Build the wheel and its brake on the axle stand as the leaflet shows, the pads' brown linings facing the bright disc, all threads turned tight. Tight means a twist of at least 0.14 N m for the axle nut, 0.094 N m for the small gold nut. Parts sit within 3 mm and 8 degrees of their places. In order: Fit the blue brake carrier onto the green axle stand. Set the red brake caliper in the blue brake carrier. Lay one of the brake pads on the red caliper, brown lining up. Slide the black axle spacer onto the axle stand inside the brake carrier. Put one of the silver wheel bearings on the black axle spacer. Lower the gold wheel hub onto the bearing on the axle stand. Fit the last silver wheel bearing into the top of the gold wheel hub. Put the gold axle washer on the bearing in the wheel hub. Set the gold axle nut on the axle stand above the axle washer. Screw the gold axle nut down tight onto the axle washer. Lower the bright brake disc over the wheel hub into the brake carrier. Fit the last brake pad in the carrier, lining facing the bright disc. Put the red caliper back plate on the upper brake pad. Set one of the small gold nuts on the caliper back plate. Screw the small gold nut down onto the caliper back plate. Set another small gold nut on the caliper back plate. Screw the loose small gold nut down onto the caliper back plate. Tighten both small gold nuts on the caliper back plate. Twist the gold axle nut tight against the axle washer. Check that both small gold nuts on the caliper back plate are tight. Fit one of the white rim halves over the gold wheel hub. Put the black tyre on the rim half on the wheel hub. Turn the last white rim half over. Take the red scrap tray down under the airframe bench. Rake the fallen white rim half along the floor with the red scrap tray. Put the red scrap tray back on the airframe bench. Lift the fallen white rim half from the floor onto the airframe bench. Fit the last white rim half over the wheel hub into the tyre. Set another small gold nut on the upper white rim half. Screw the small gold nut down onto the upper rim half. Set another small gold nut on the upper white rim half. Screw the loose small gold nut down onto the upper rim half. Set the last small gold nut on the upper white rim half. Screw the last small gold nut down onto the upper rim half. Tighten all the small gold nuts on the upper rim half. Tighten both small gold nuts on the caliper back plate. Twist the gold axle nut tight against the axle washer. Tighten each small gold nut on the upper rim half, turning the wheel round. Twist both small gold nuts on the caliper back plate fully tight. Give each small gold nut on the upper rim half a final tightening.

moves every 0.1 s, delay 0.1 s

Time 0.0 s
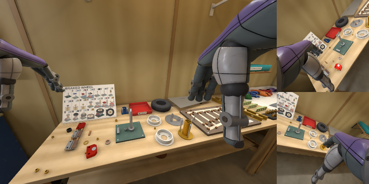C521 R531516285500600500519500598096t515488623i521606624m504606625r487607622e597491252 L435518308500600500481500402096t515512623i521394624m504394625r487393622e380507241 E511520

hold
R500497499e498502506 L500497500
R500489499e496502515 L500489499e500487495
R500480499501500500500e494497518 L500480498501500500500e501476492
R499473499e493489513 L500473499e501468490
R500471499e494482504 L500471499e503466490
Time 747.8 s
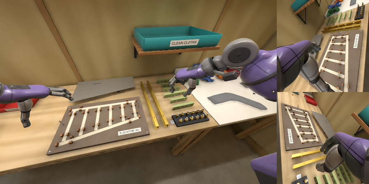C544 R549568330500600500417500555040t515519624i523574625m507574625r490540566e619542268 L419569305500600500444500417096t515526615i522382616m504381617r488380613e377540220 E488543

B502516500
B502517500
B502519500
B502520500
R500500499 B502522500
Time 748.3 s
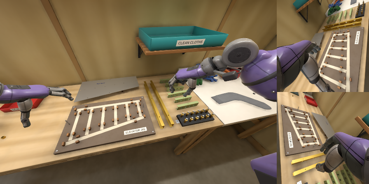C544 R549569330500600500417500555040t515519624i523574625m507574625r490540566e619542268 L419569305500600500444500417096t515526615i522382616m504381617r488380613e377540220 E488543

B502523500
B502525500
B503527500
B503527500
B503528500
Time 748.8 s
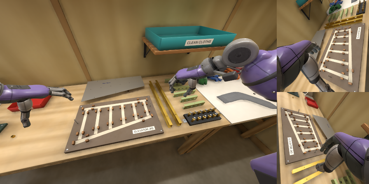C544 R549569330500600500417500555040t515519624i523574625m507574625r490540566e619542268 L419569305500600500444500417096t515526615i522382616m504381617r488380613e377540220 E488543

B502530500
B503531499
B503532499
B503533500
B503534500
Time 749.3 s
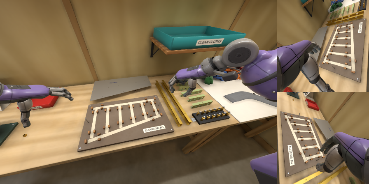C544 R549568330500600500417500555040t515519624i523574625m507574625r490540566e619542268 L419569305500600500444500417096t515526615i522382616m504381617r488380613e378540220 E488543

B504535500
B504536500
B503538500
B503538500
B504538500
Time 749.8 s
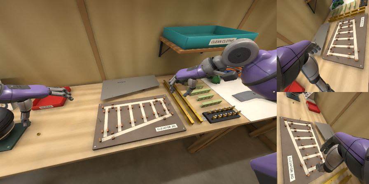C544 R549569330500600500417500555040t515519624i523574625m507574625r490540566e619542268 L419569305500600500444500417096t515526615i522382616m504381617r488380613e377540220 E488543

B504539500
B504539500
B504540500
B504541500
B504542500
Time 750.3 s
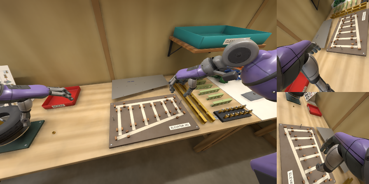C544 R549569330500600500417500555040t515519624i523574625m507574625r490540566e619542268 L419569305500600500444500417096t515526615i522382616m504381617r488380613e377540220 E488543

B504543500
B504542500
B504542500
B504542499
B504542499
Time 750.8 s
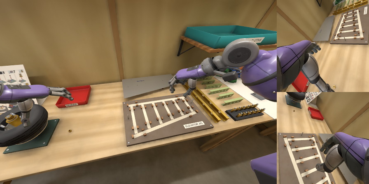C544 R549569330500600500417500555040t515519624i523574625m507574625r490540566e619542268 L419569305500600500444500417096t515526615i522382616m504381617r488380613e377540220 E488543

B504543500
B504543500
B504543500
B504543500
B504542500
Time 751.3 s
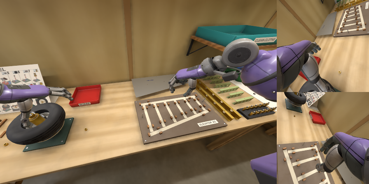C544 R549569330500600500417500555040t515519624i523574625m507574625r490540566e619542268 L419569305500600500444500417096t515526615i522382616m504381617r488380613e377540220 E488543

B504543500
B504543500
B504543500
B504542500
B504541500
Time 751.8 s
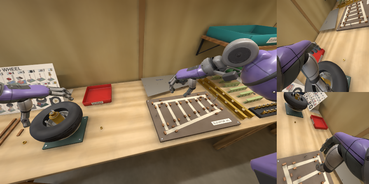C544 R549569330500600500417500555040t515519624i523574625m507574625r490540566e619542268 L419569305500600500444500417096t515526615i522382616m504381617r488380613e378540220 E488543

B504541500
B504541500
B504540500
B504540500
B504539499
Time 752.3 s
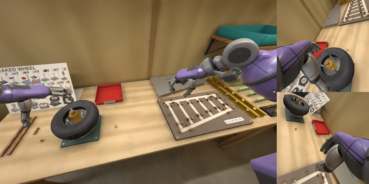C544 R549569330500600500417500555040t515519624i523574625m507574625r490540566e619542268 L419569305500600500444500417096t515526615i522382616m504381617r488380613e377540220 E489543

B503538499
B503537500
B503537500
B504535500
B503534500
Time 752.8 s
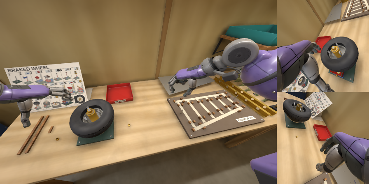C544 R549569330500600500417500555040t515519624i523574625m507574625r490540566e619542268 L419569305500600500444500417096t515526615i522382616m504381617r488380613e377540220 E488543

B503533500
B503532500
B503531500
B503530500
B503529500
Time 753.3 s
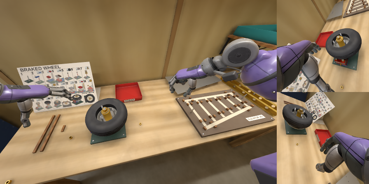C544 R549569330500600500417500555040t515519624i523574625m507574625r490540566e619542268 L419569305500600500444500417096t515526615i522382616m504381617r488380613e377540220 E488543

B503528500
B502526500
B502525500
B502524500
B502522500
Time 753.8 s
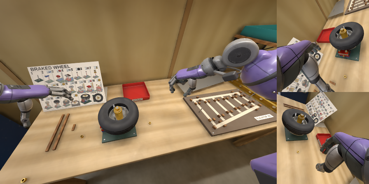C544 R549569330500600500417500555040t515519624i523574625m507574625r490540566e619542268 L419569305500600500444500417096t515526615i522382616m504381617r488380613e377540220 E489543

B502521500
B502520500
B502518500
B502517500
B502515500
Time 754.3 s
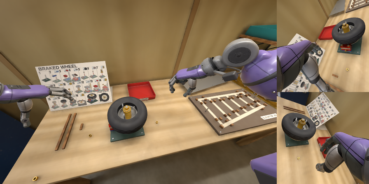C544 R549569330500600500417500555040t515519624i523574625m507574625r490540566e619542268 L419569305500600500444500417096t515526615i522382616m504381617r488380613e378540220 E489543

B501513500
B501512500
B501511500
B501509500
B501507500
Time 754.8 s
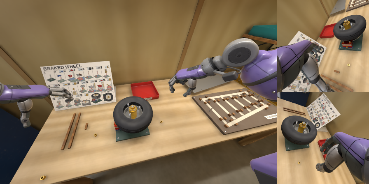C544 R549569330500600500417500555040t515519624i523574625m507574625r490540566e619542268 L419569305500600500444500417096t515526615i522382616m504381617r488380613e377540220 E488543

B501506500
B500505500
hold
hold
hold
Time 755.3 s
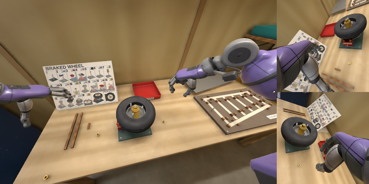C544 R549569330500600500417500555040t515519624i523574625m507574625r490540566e619542268 L419569305500600500444500417096t515526615i522382616m504381617r488380613e378540220 E488543

hold
hold
hold
hold
hold
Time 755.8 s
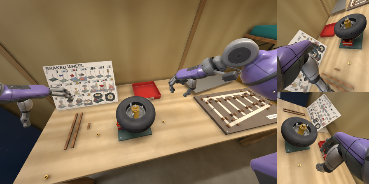C544 R549569330500600500417500555040t515519624i523574625m507574625r490540566e619542268 L419569305500600500444500417096t515526615i522382616m504381617r488380613e377540220 E488543

E502499
E516488
E536473
E549463
E542468
hold
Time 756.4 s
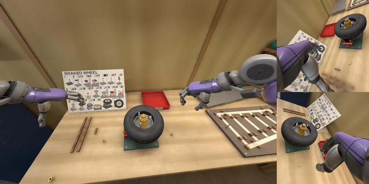C538 R562571321500600500425500566040t515519624i523574625m507574625r490540566e623544250 L430571314500600500433500425096t515526615i522382616m504381617r488380613e377542236 E496537

hold
hold
hold
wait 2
R498511512500506500500t500501500
R497523526500512500500t500505500i500496500m500496500
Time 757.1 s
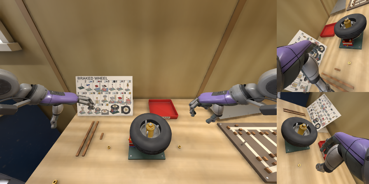C535 R567572317500600500429500571040t515519624i523574625m507574625r490540566e624545242 L435572318500600500429500430096t515526615i522382616m504381617r488380613e378543243 E500534

R495531536500517500500
R494535540500519500500i500496500m500496500
R494537542501520500500t500503500i500496500m500496500
R494538543501520500500t500503500
R494537543501520500500t499500500i500499500m500500501
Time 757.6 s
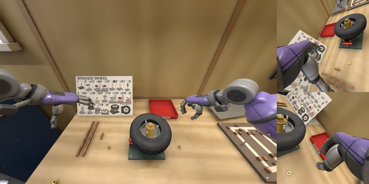C535 R565587334500600499452501588030t515524624i523569625m507569625r490540566e616559254 L435572318500600500429500430096t515526615i522382616m504381617r488380613e378543243 E500534

R494537543501521500500t500503500i500499500m500499500
R494538543501521499500t500501500
R495537542501520499500t500503499m500498499
R495533537501518499500t500507499i500497500m499496499r500500498
R496527530501515500500t500501500i500501500m499500500r500500501
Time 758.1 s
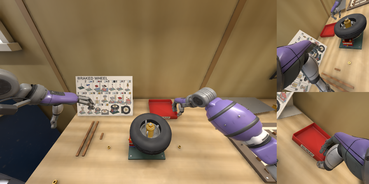C535 R562606356500600499486501599025t515527624i523567625m507567625r490540566e601572267 L435572318500600500429500430096t515526615i522382616m504381617r488380613e378543243 E500534

R498515517501509500500t500504500i500498500m500498500r500500499
R500506507t500497501i501500500m500502501r500500501
Rt500497501
Ri500501500
R500501500
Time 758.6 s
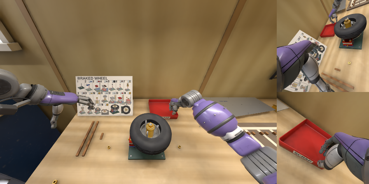C535 R561613364500600500500500600022t515529624i524566625m506566625r490540566e593575272 L435572318500600500429500430096t515526615i522382616m504381617r488380613e378543243 E500534

R500505500
R500510500
R500512500
R500512500
R500512500
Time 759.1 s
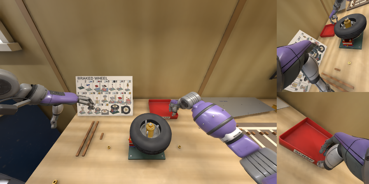C535 R561617364500600500500500600024t515528625i524567625m506566625r490540566e592576272 L435572318500600500429500430096t515526615i522382616m504381617r488380613e378543243 E500534

R500512500
R500512500
R500512500
R500511500
R500511500
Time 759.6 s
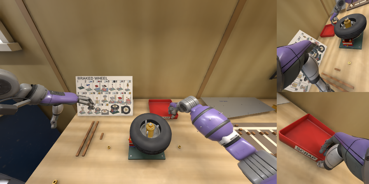C535 R561623364500600500500500600024t515528625i524567625m506566625r490540566e591578271 L435572318500600500429500430096t515526615i522382616m504381617r488380613e378543243 E500534

R500507500
hold
hold
R500500498
R500500496
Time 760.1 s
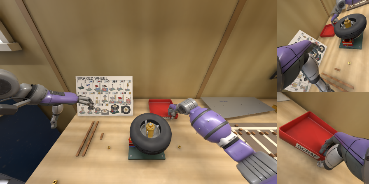C535 R561626364500600500500500600024t515528625i524567625m506566625r490540566e590579270 L435572318500600500429500430096t515526615i522382616m504381617r488380613e378543243 E500534

R500500495
R500500496
R500500496
R500500496
R500500497
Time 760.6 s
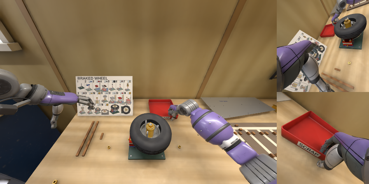C535 R561626362500600500500500600024t515528625i524567625m506566625r490540566e591580269 L435572318500600500429500430096t515526615i522382616m504381617r488380613e378543243 E500534

hold
hold
R500500498
R500500496
hold
hold
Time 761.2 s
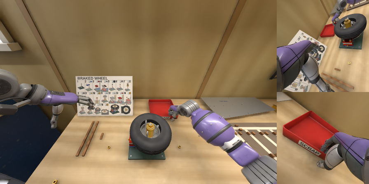C535 R561626361500600500500500600024t515528625i524567625m506567625r490540566e592580267 L435572318500600500429500430096t515526615i522382616m504381617r488380613e378543243 E500534

hold
R500500498
R500500497
R500500497
hold
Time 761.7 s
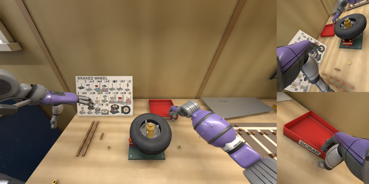C535 R561626360500600500500500600024t515528625i524567625m506567625r490540566e593580267 L435572318500600500429500430096t515526615i522382616m504381617r488380613e378543243 E500534

hold
hold
R500493503t500494500i500505500m500505500
R500485505500499500500t500492500i500508500m500508500
R501477505500496500500t500493500
R504474502500493500500i500503500
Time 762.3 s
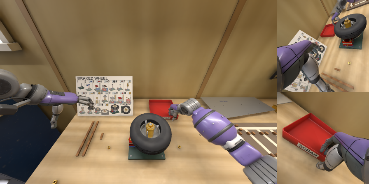C535 R561622361500600500499500600036t515522625i524573625m506573625r490540566e593579268 L435572318500600500429500430096t515526615i522382616m504381617r488380613e378543243 E500534

R507479502500487500500
R509487501500482500500
R510492502500480500500
R510494502500480500500
R509495502500480500500
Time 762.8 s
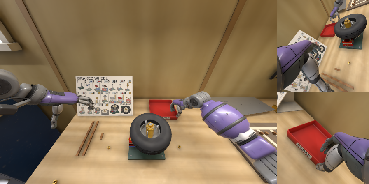C535 R565614362500600500472500596040t515520625i524574625m506575625r490540566e598573269 L435572318500600500429500430096t515526615i522382616m504381617r488380613e378543243 E500534

R510495501500480500500
R510495501500480500500
R509494501500480500500
R509495501500480500500
R508495501500482500500
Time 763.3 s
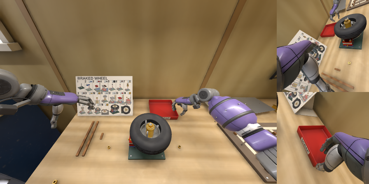C535 R570611362500600500440500580040t515520625i524574625m506575625r490540566e599568272 L435572318500600500429500430096t515526615i522382616m504381617r488380613e378543243 E500534

R505497501500488500500
hold
hold
hold
R501506500504500505500t500502500m500499500
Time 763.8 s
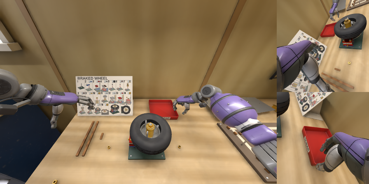C535 R572610362500600500429500571040t515520625i524574625m506575625r490540566e598566274 L435572318500600500429500430096t515526615i522382616m504381617r488380613e378543243 E500534

R502512500509500510500t500507499i500498500m500497499
R504515500512501512500t500502500m500498500
R504514501513501512500t500503500i500499500m500499500
R503515501512501512500t500507499i500497500m500497500r500500498
R503516501511501511500t500501500i500500501m500499500r500500501e496515488
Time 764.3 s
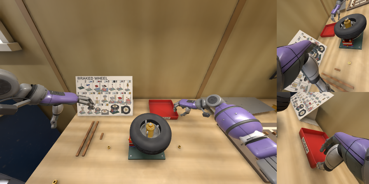C535 R572616363482597518432475569034t515524624i524573625m506573625r490540566e599573268 L435572318500600500429500430096t515526615i522382616m504381617r488380613e378543243 E500534

R502515501508501507500t500497500i500499500r500500501e496511493
R501513500
R500511500501500501500
R500510500
R500510500
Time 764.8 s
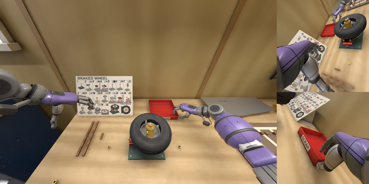C535 R573622364474593527435463567033t515523624i524571625m506571625r490540566e597578265 L435572318500600500429500430096t515526615i522382616m504381617r488380613e378543243 E500534

R500510500
R500509500
R500508500
R500505500
hold
